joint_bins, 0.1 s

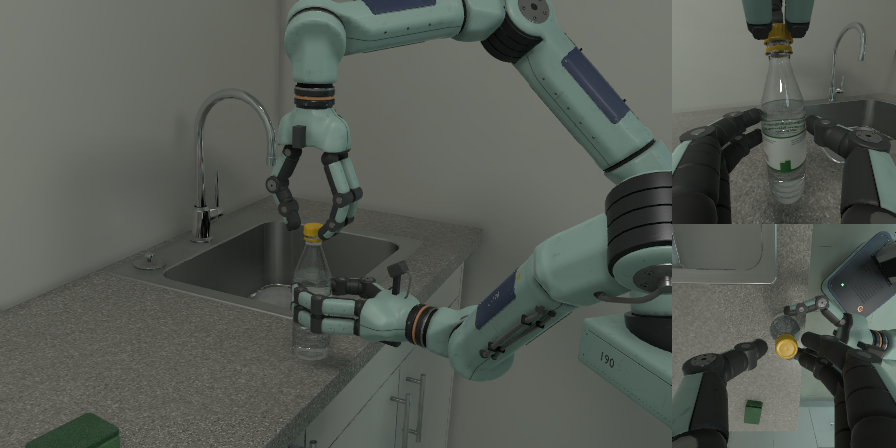R joints 21 29 28 75 -64 98 -152, 630 -357 226, 0 0 -100, -67 74 0, 42, tips 0 -33 177, 15 32 178, -15 31 178. L joints -16 73 25 101 -5 -66 76, 622 -348 111, 58 -81 0, -81 -58 0, 53, tips 0 38 176, 15 -37 178, -15 -38 178. Torso joints 536. Camera 952 656 559, -32 -90 -30, -94 33 3

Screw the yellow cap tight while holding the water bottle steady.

128 128 128 128 128 128 128 71 128 128 128 128 128 128 128 128 128 128 128 128 128 128 128 128 64 128 128 128 128 128 128 128 128 128 128
